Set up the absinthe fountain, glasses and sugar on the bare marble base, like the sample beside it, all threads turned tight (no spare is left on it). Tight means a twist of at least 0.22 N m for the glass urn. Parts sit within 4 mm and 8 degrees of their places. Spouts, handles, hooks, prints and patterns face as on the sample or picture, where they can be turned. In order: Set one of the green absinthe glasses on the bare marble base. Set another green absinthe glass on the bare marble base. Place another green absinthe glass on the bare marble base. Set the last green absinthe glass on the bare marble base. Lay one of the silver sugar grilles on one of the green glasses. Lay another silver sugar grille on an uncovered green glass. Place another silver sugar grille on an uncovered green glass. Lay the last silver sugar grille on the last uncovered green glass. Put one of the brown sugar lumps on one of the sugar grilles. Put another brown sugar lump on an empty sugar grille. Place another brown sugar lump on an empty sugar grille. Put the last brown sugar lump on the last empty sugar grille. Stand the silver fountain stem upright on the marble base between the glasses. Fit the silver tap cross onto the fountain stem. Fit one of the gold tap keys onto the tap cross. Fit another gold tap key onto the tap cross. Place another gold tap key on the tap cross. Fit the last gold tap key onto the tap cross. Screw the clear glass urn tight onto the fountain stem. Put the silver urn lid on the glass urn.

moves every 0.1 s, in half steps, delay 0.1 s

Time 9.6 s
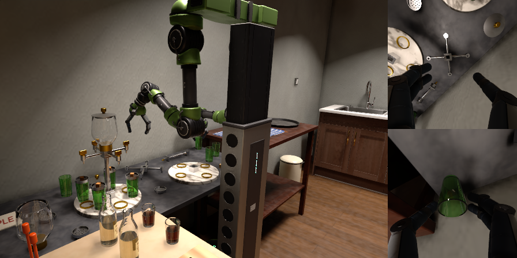C513 R511632722485594530410500456056t500464645i512537646m488537646e563569635 L426589601500600500401500514079t500549646i512453647m488453647e499569542

R503506499t500496501
hold
R503500499
hold
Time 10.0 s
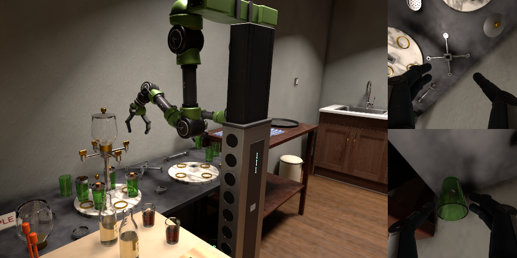C513 R511633722485594530410500456064t500459646i512539646m488539646e563569635 L426589601500600500401500514079t500549646i512453647m488453647e499569542

hold
Rt500505499i500495500m500495500
hold
Rt500505500i500495500m500495500
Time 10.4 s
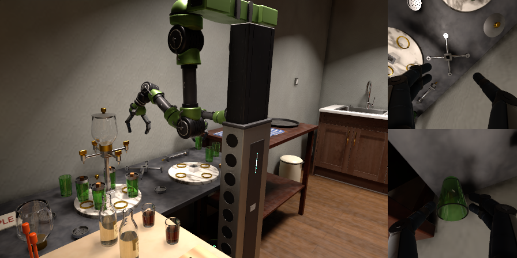C513 R511633722485594530410500456059t500461645i512537646m488537646e563569635 L426589601500600500401500514079t500549646i512453647m488453647e499569542

Rt500505500i500495500m500495500
Rt500505500i500495500m500495500
Rt500505500i500495500m500495500
Rt500499500i500495500m500499500
